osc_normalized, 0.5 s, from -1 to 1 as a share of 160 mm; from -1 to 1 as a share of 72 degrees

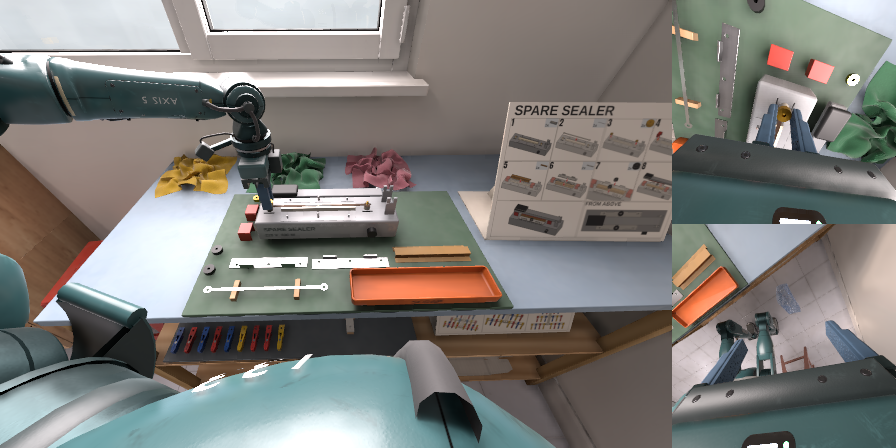R 337 -341 305, 0 1 -100, 0 -100 -1, 110. L 455 298 98, 0 0 -100, 92 40 1, 20. Base. Head 18 45. Camera 107 25 438, 67 22 -71, 31 -95 0

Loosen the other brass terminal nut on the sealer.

[0.000, 0.000, 0.000, 0.000, 0.000, 0.000, -1.00, 0.000, 0.000, 0.000, 0.001, -0.001, 0.004, 0.37, 0.000, 0.000, 0.000, 0.000, 0.000]
